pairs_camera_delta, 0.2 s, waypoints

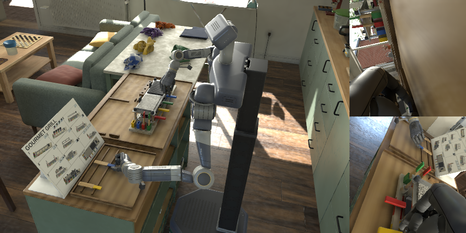R -35 -134 1912, -2 82 58, -51 49 -71, 0, tips 21 44 80, 18 45 123, 6 43 75, -10 40 66, -23 39 59. L -306 249 1595, -83 23 50, -30 57 -76, 3, tips 15 -34 124, 16 -60 125, 6 -44 70, -10 -40 62, -21 -40 56. Base. Camera 1154, 3 -82 -58

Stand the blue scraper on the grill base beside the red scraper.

R: position x=+0 y=+0 z=+0 thumb thumb_x=+1 thumb_y=+0 thumb_z=-1 index index_x=-1 index_y=+3 index_z=+1 middle middle_x=+0 middle_y=+0 middle_z=+0 ring ring_x=+0 ring_y=+0 ring_z=+0 little little_x=+0 little_y=+1 little_z=+0 | L: grip=-3 thumb thumb_x=+1 thumb_y=-11 thumb_z=-3 index index_x=+1 index_y=+10 index_z=-4 middle middle_x=+0 middle_y=+0 middle_z=-2 ring ring_x=+0 ring_y=+0 ring_z=-3 little little_x=+0 little_y=+0 little_z=-1 | base forward=+0 left=+0 turn_left=+0.0
